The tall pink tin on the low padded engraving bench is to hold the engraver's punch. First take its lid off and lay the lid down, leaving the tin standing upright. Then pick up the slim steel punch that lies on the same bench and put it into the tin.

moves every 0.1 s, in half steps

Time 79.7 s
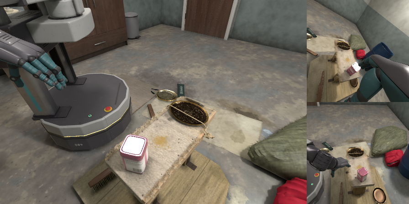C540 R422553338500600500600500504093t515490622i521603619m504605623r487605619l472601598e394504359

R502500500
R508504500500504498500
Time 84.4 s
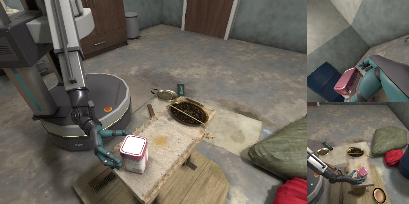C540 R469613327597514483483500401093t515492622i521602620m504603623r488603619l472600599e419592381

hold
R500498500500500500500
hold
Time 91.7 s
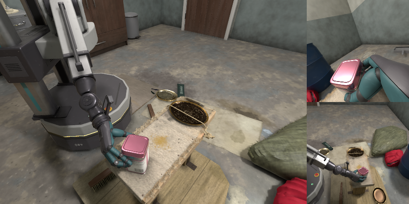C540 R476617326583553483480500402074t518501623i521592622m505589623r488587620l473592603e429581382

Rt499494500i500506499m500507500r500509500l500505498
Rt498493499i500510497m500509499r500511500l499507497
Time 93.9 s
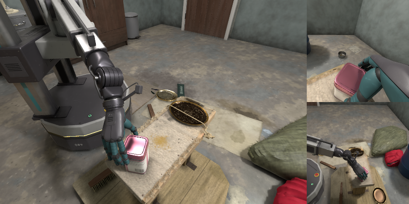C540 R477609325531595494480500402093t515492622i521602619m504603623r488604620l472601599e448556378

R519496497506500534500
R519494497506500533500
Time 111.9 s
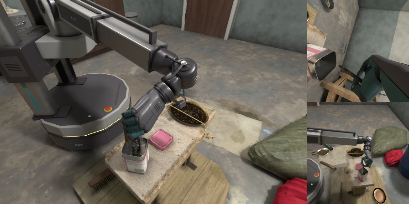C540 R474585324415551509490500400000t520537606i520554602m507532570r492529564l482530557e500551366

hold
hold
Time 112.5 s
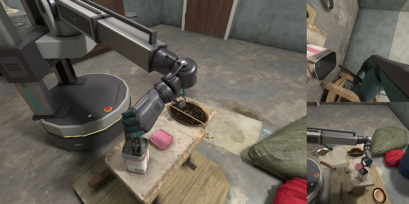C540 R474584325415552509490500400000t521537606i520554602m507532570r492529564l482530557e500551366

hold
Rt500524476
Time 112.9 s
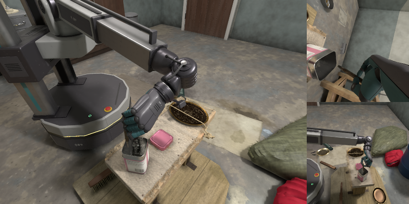C540 R474585325415552509490500400000t520537606i520554603m507532570r492529564l482530557e500551366

R504516501
R505534503
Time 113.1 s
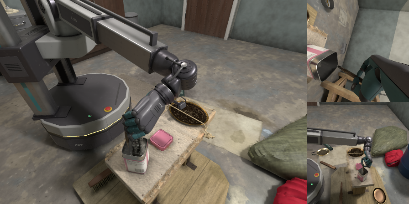C540 R475587325415552509490500400000t520537606i520555603m507532570r492529564l482530557e500552366

R507550504
R509560504i504484489
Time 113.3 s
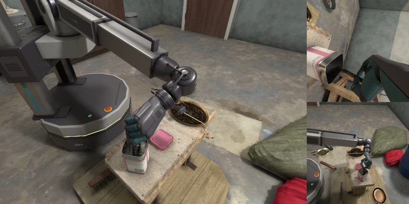C540 R475593325415551509490500401000t520537606i519555604m507532570r492529564l482530557e501557366

R509560504
R507554504
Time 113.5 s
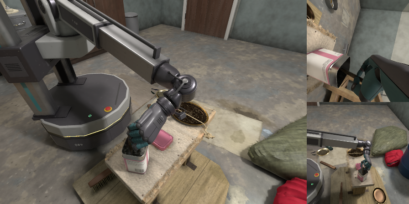C540 R476599326415551509490500401000t520538605i519556605m507532570r492529564l482530557e502563366

R505540503t501523478i504483486
R503530503
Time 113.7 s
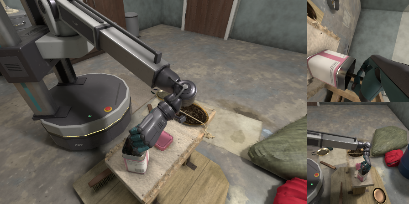C540 R476603326415551509490500401000t520539604i519557606m507532570r492529564l482530557e502567366

R501524502t501521481i505481483
R500520500
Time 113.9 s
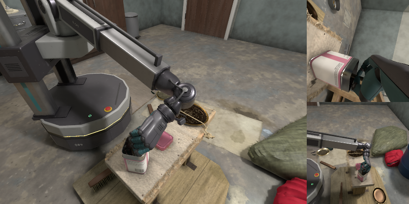C540 R476606326415551509490500400000t520539604i519557606m507532570r492529564l482530557e503569367

R500510500
hold
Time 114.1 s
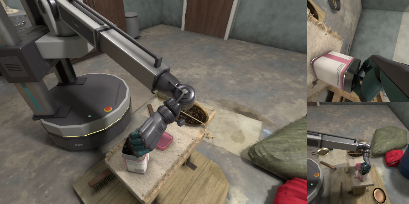C540 R476607326415551509490500401000t520539604i519557605m507532570r492529564l482530557e503571366

hold
Rt500517488i504484488r500500499
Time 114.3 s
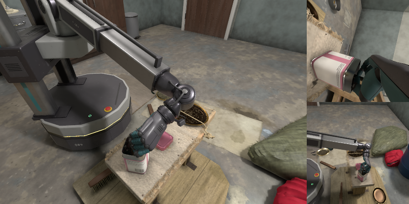C540 R476607326415552509490500401000t520539604i519557605m507532570r492529564l482530557e503570366

Rt500506496i501494496l501500500
Rt500499500i500501500r499500500l500500501
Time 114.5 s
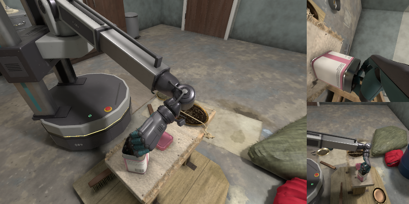C540 R476607326415552509490500401000t520539604i519557605m507532570r492529564l482530557e502570366

Rr499500500l500500501
Rt500499500i500502501l501500500
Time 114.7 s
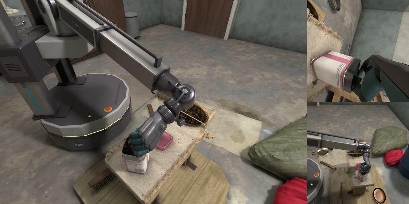C540 R476607326415552509490500400000t520538604i519558605m507532570r492529564l482530558e503570366

Rt500498500i500503501m500500503r500500502l501500502
Rt499495501i499505500r500501507
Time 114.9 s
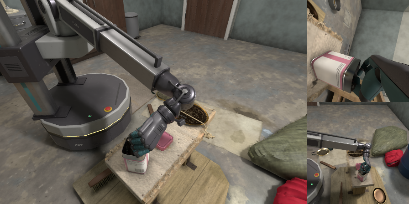C540 R476607326415552509490500401000t520537604i519559606m507532572r492529565l482530558e503570366

Rt499493500i499506499m500502509r500501506l500501509
Rt498495500m499504510l501501507
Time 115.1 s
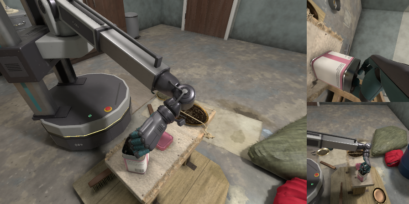C540 R476607326415552509490500401000t519534604i518562606m507532574r492529569l482530561e503570366

Rm499503510r500500506l501500506
Rt499500500m499502505r500500505l501500505
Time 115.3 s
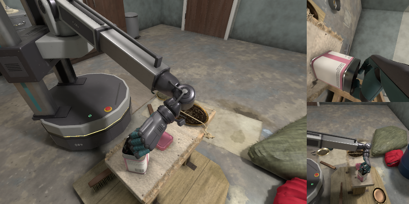C540 R476607326415552509490500400004t518531604i518565605m506535582r492530573l482530566e503570366

Ri500499500m500501503r500500505
Ri500499500m500501503r499501503
Rl500501501
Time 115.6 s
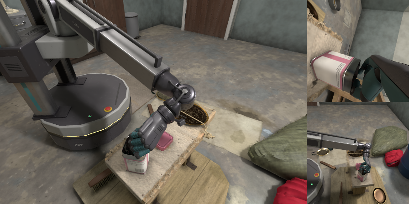C540 R476607326415552509490500401003t518532604i518564605m506536585r491530577l482531569e503570366

Rr499501501l500501501
R502496500t500498500i500502500m500500502
R502478500t500494501i499505500l500501501
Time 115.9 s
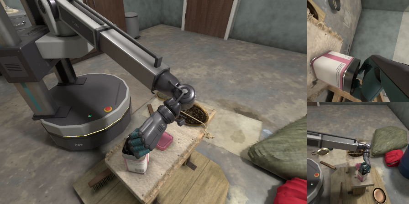C540 R476607326415552509490500401004t518531604i518564605m506536586r491531578l482531569e503570366

R502454500499500498500t500491501i499508500l500501501
R508426500499500489500t499490503i499510500l500501501
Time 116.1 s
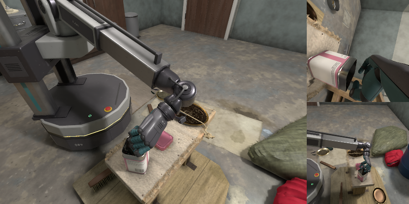C540 R477602326415552508490500400010t518527605i517568605m506536587r491531578l482532569e502566367

R516404500497500479500t498490502i498511500l500501501
R523400500496500474500t498489505i498511506
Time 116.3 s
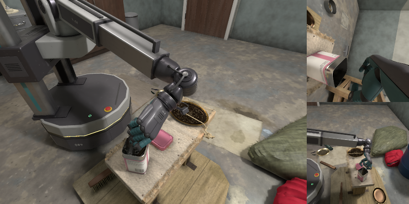C540 R479592326419559508490500400020t517521606i517575605m506536587r491531578l482532570e502555367

R523406500496500474500t498488508i498511510
R517432498499500481500t499489512i499511514
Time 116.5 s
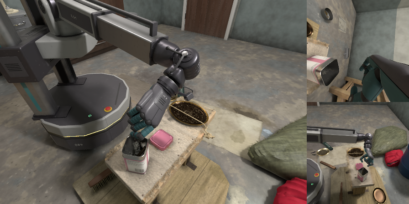C540 R481584326424565507490500400027t516516608i516580608m506536587r491531578l481532570e501543368

R511458499499500487500t499490511i500511511
R506480500t499489508i501510506
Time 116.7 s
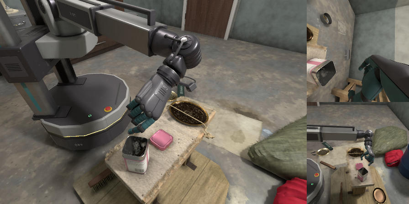C540 R483577325429570507490500400041t515507618i515590620m506536587r491531578l481532570e500537368

R502494500t500488504i501510500
R500500500500500500500t500488502i500509498
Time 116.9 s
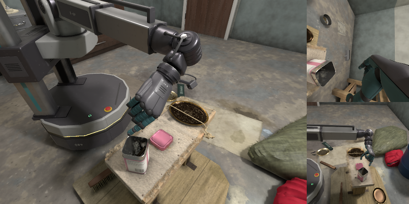C540 R483577325430571507490500400051t514500622i515596621m506536587r491531578l481532570e500536368

Rt501490500i500508497
hold
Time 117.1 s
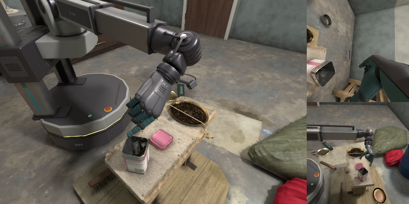C540 R483577325430571507490500400060t515493622i515601619m506536587r491531578l481532570e500536367

hold
R497498497500500494500
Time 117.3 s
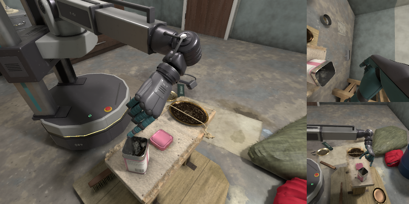C540 R483577325430571507490500400064t515491622i515603618m506536587r491531578l481532570e500536367

R490498491498500485500
R479496484498500477500
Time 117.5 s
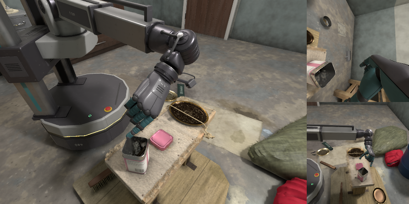C540 R482577325432573507490500400064t515490622i515604618m506536587r491531578l481532570e497535367

R474496481497500470500
R471496478496500466500
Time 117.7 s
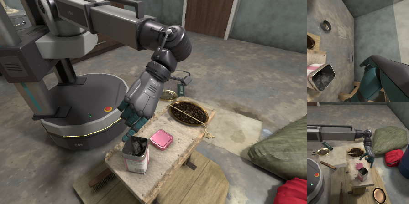C540 R479577322442581506490500400064t515490622i515604618m506536587r491531578l481532570e491532366

R469498478495500464500
R469498478495500464500
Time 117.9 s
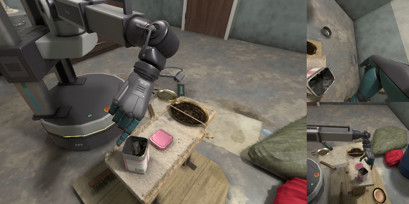C540 R476577319454588505490500401064t515490622i515604618m506536587r491531578l481532570e483530365

R469498478495500464500
R471498478496500466500
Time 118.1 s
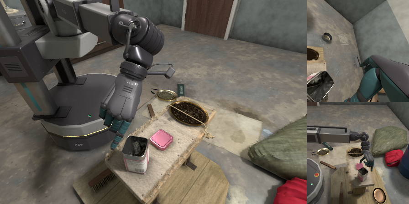C540 R473577317466594503490500401064t515490622i515604618m506536587r491531578l481532570e474528364

R474498481496500468500
R481498487496500476500
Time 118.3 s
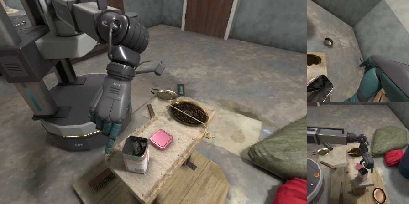C540 R471577315478597502490500401064t515490622i515604618m506536587r491531578l481532570e467527363

R487498493498500485500
R495498497
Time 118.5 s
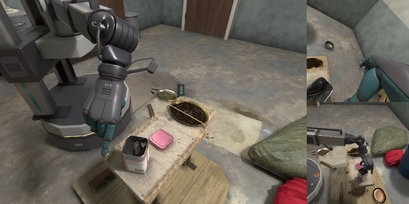C540 R470577314483598502490500401064t515490622i515604618m506536587r491531578l481532570e463526362

hold
hold
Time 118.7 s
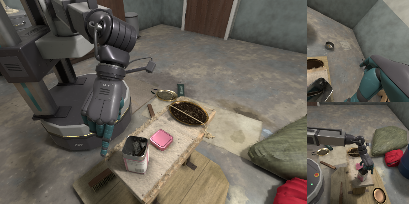C540 R469576313484599502490500401065t515490622i515604618m506536587r491531578l481532570e462526362

hold
hold
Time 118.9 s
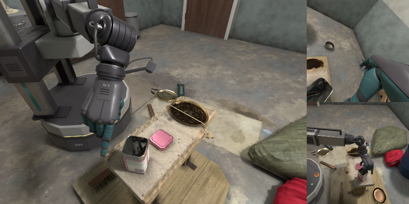C540 R469576313484599501490500401065t515490622i515604618m506536587r491531578l481532570e462526362

hold
hold
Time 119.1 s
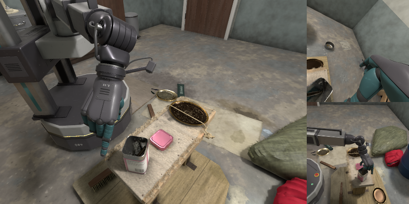C540 R469576313484599501490500401065t515490622i515604618m506536587r491531578l481532570e462526362

hold
hold
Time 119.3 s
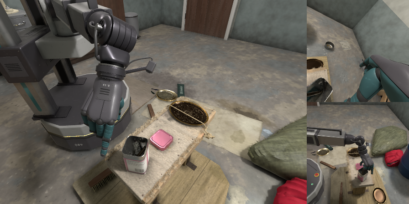C540 R469576313484599501490500401065t515490622i515604618m506536587r491531578l481532570e462526362

done
